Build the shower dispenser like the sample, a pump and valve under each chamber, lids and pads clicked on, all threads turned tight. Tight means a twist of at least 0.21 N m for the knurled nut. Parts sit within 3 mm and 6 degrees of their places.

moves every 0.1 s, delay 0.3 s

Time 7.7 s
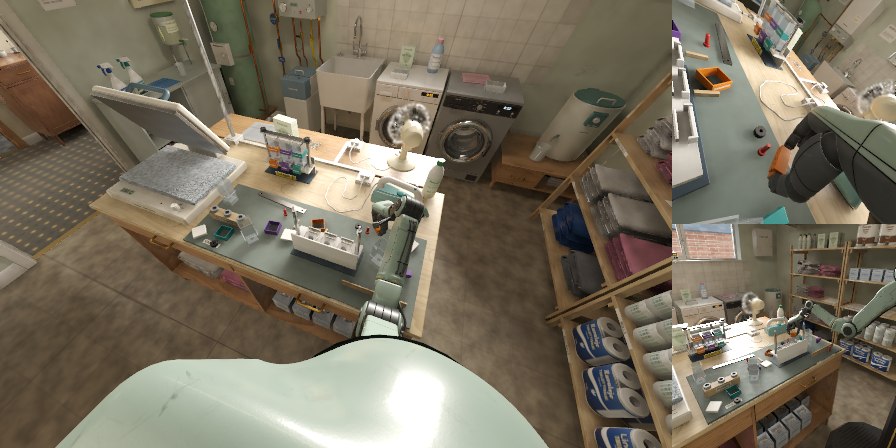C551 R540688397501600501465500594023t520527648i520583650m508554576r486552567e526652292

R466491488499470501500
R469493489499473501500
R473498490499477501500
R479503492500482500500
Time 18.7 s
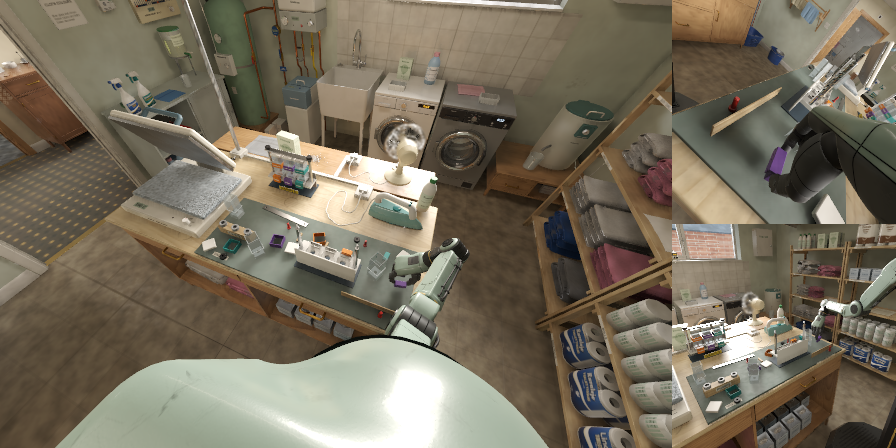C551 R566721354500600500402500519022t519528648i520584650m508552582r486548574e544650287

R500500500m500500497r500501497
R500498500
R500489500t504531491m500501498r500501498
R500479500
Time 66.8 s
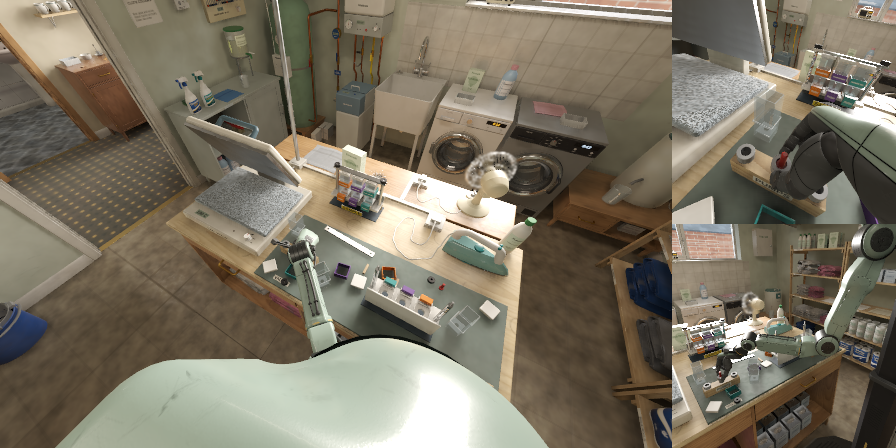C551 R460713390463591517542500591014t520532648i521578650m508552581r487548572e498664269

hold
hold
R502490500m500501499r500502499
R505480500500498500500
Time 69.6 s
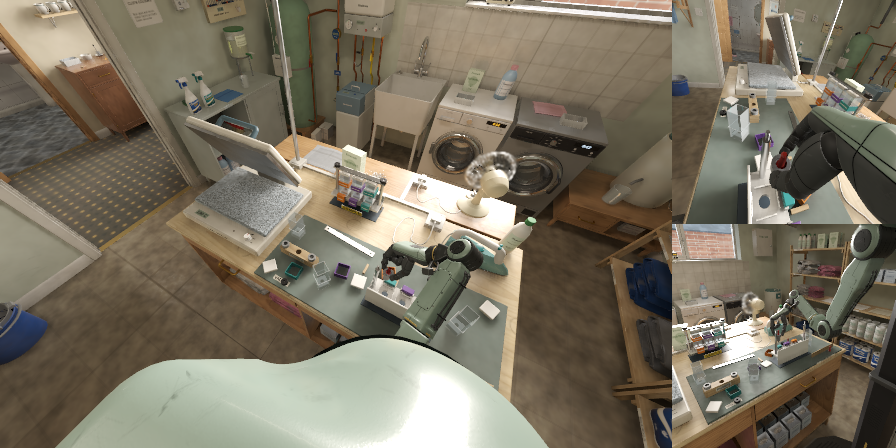C551 R547691344464591481452499588015t520532648i521578650m508554576r487552567e532662267

R500508497
hold
R500500501
R500500501
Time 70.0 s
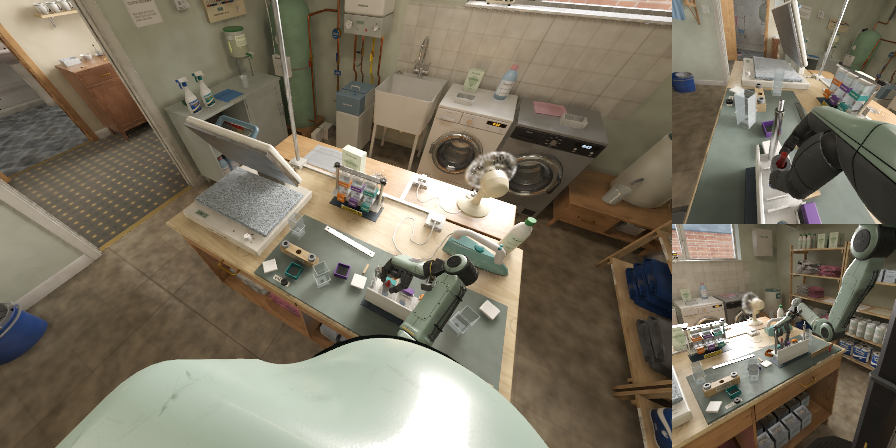C551 R548700341464591480450500587015t520532648i521578650m508554576r487552567e530663265

hold
hold
R500504499
R500508498
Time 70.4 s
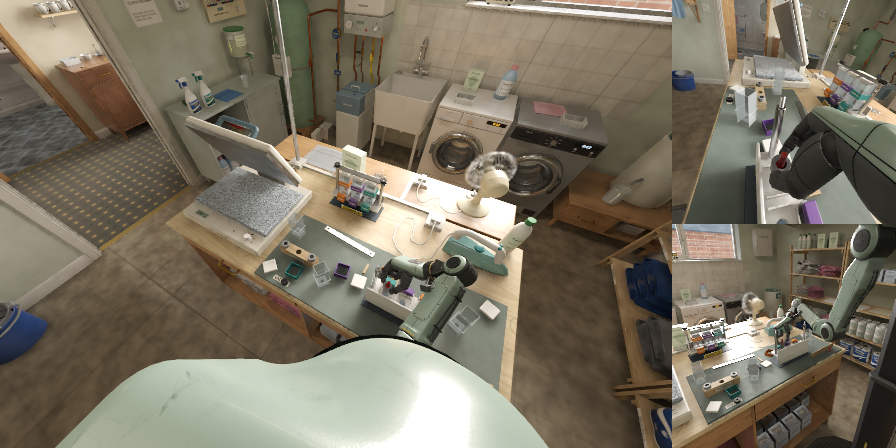C551 R548700341464591480450500587015t520532648i521578650m508554576r487552567e530663265

R500509498
R501509499
R501508500
R500507500
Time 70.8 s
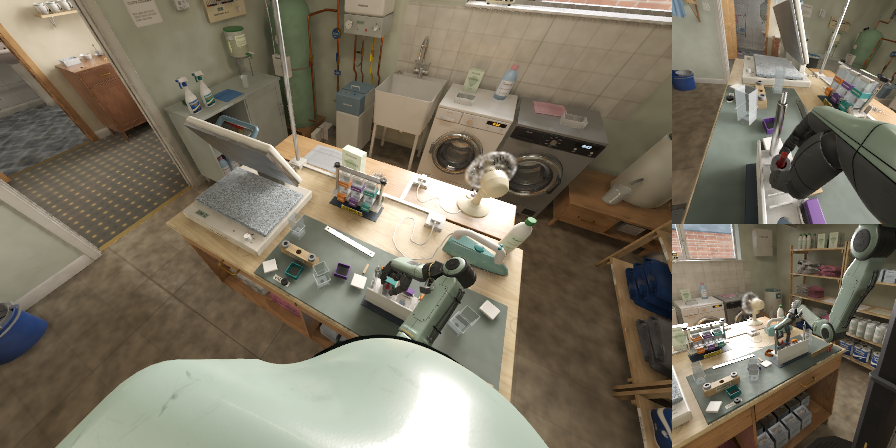C551 R548703340464591480450500587015t520532648i521578650m508554576r487552567e530663265

R499509500
R499512500
R500511500
R500507500
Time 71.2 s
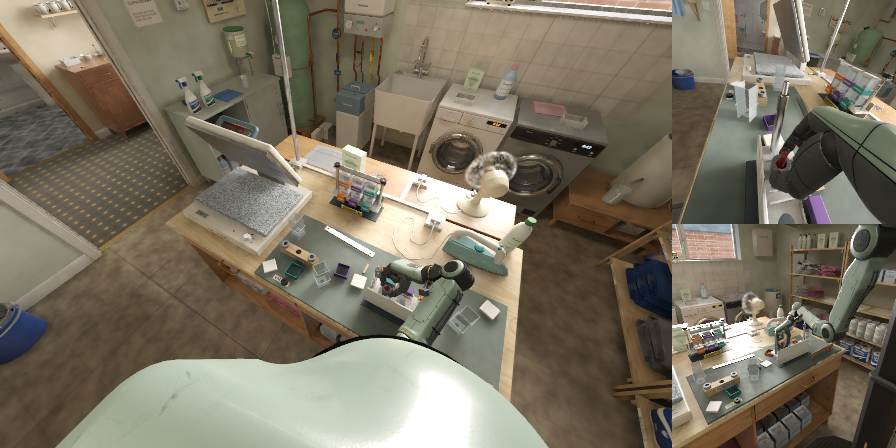C551 R548707340464591480450500587015t520532648i521578650m508554576r487552567e530663264

R500504500
hold
hold
R500500500
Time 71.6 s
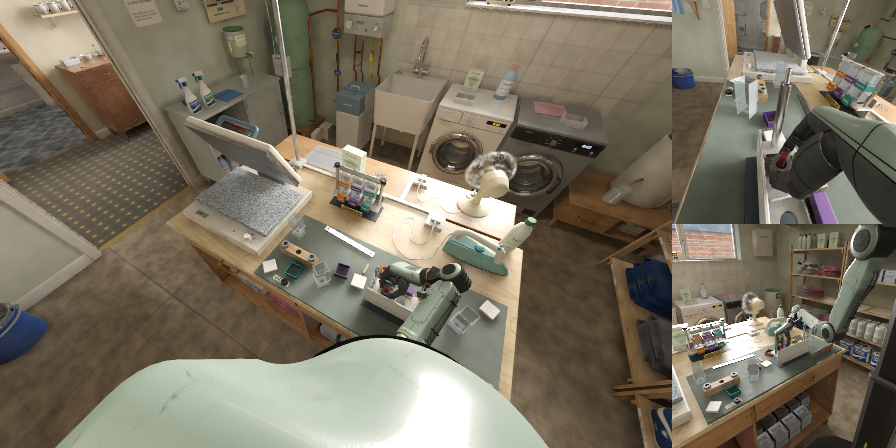C551 R548711340464591480450500587015t520532648i521578650m508554576r487552567e529663264

hold
hold
R500499499t501512497i501487496
Rt500504499i500496499
Rt500499500i501500500
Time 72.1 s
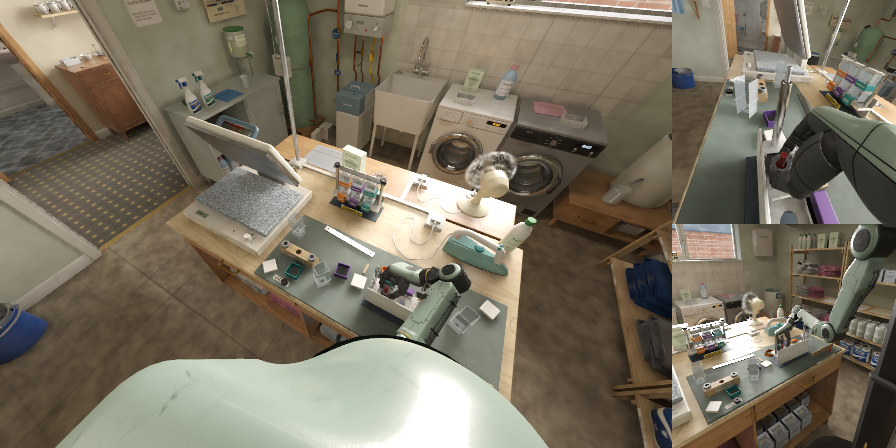C551 R548711340464591480450500587015t520532648i521578650m508554576r487552567e529663264

Ri501501500
Ri500501500
R500499499t500499500
R500494499t500497500i499502500
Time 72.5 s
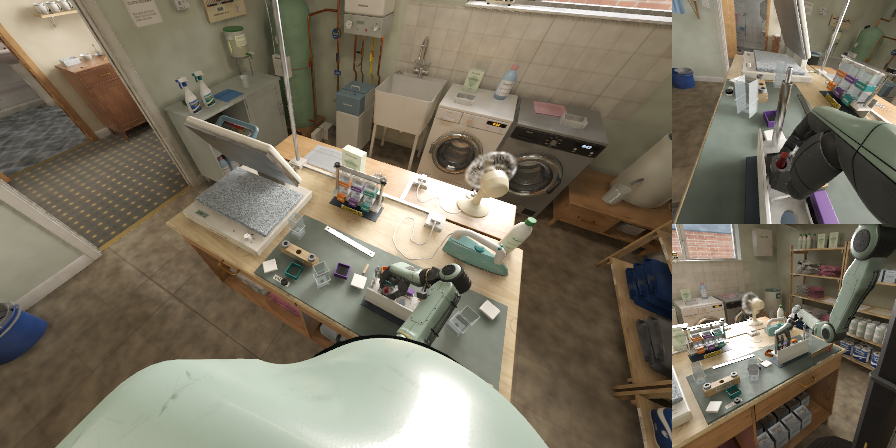C551 R548711340465591480450500587017t520531649i521579650m508554576r487552567e529663264

R500489500t500494500i499507500m500499504r500498503
R500487500t499496500i499506500m500498508r500497507
R500489500m500498509r500497508
R500494500m500500508r500499507
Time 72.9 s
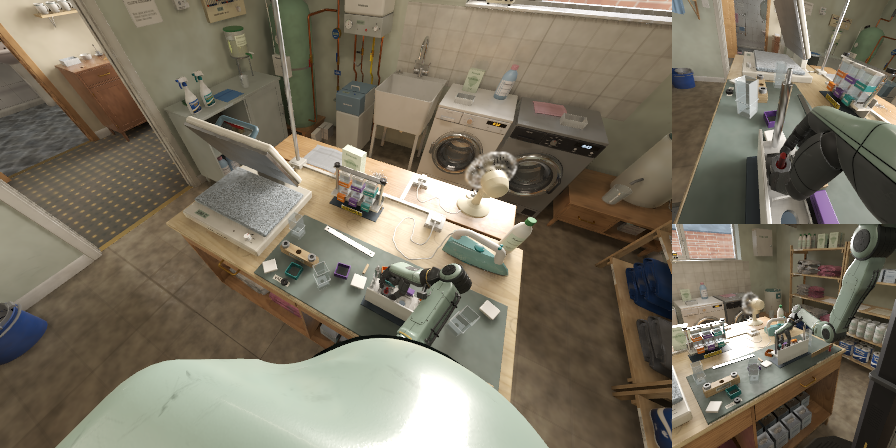C551 R548709340464591480450500587020t520529649i520581650m508554576r487552568e529663264

Rm500500503r500500505
Rm500500503
Rm500500503r500500502
R501499500500501500500t500502500i500498500
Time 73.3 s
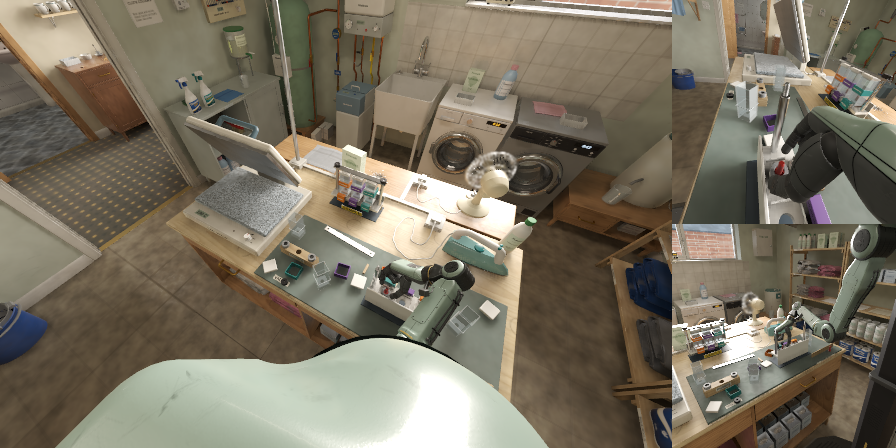C551 R548705340465591480450500587025t520525649i520587650m508552585r487549576e530663264

R505494501501505499500i500497500
R511490502501510498500t501508499i501492499m500500498r500500498
R517490502501516497500t500501500i500499500m499500500r500500501
R521492502501520496500r500500501
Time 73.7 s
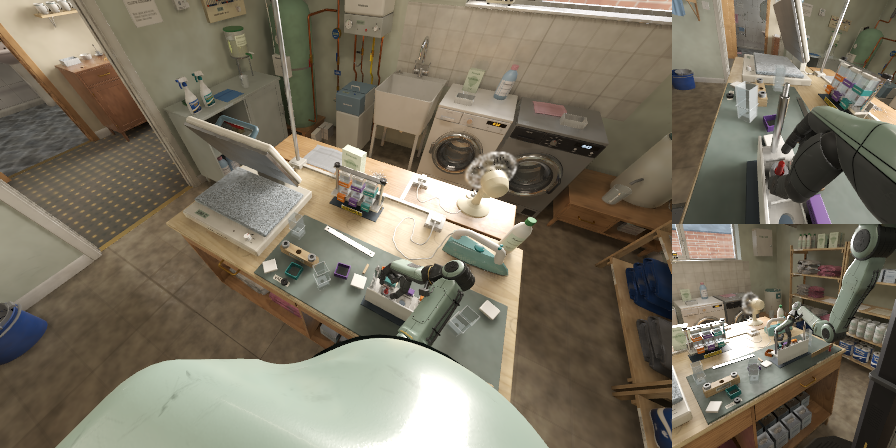C551 R548705340464591481452500588024t520526649i520586650m508552589r487549579e529663263

R525495503501524495500t499498500
R529498504501527494500
R531499504501529493500
R531499505500530493500
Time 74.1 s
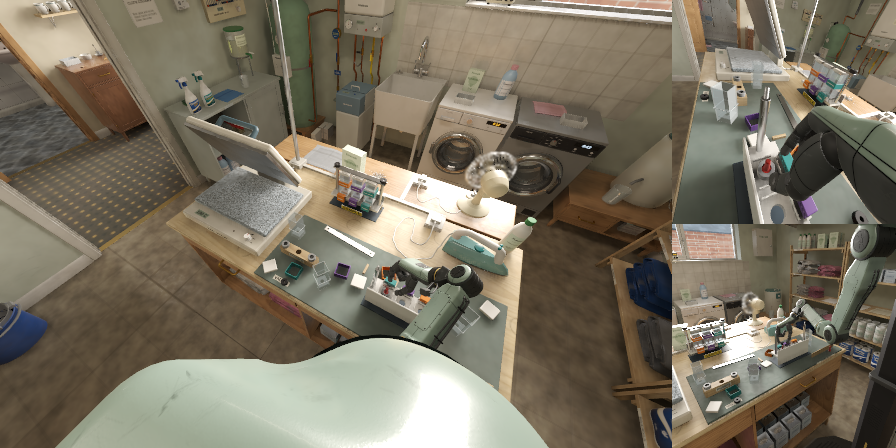C551 R556701342465593491476500597021t520528649i520584650m508552589r487549580e527665259

R531499505499531493500
R531501506498531493500
R531505506498530493500
R531510507497530493500
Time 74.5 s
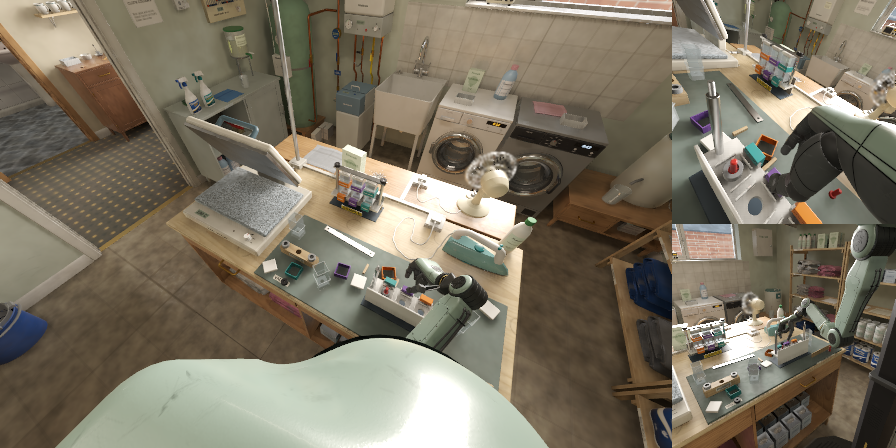C551 R570700344473596505520500598021t519528648i520584650m507552589r487549580e522667254

R531513507496531494500
R531514507495531494500
R531515508495530495500
R531516508495530495500
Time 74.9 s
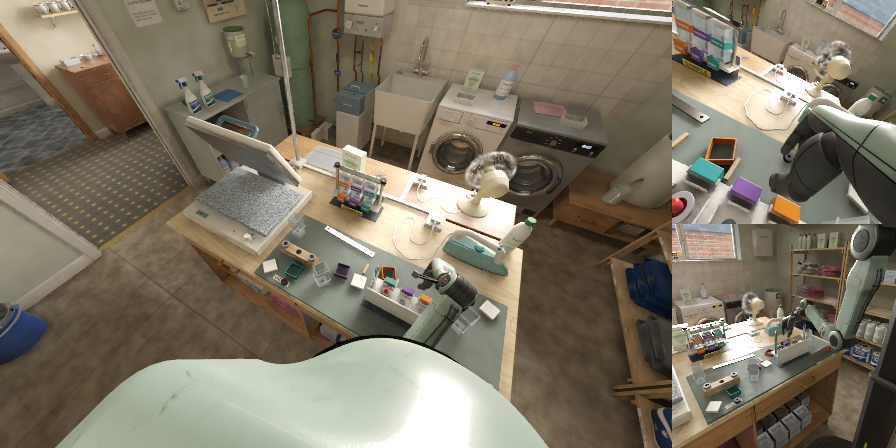C551 R585703347486598511562501578021t519528648i520584650m507552589r487549580e520667254

R529515508495528496500
R526514507494525497500
R522513506495521498500
R518512505496517498500
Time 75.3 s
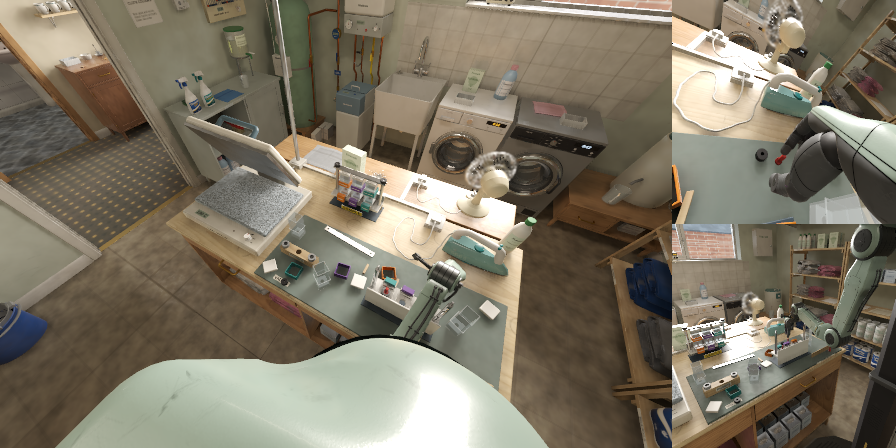C551 R599710350496600508590501543021t519528648i520584650m507552589r487549580e525665263

R512512503497512498500
R507510502498507499500
R503506501
R501501500500501500500
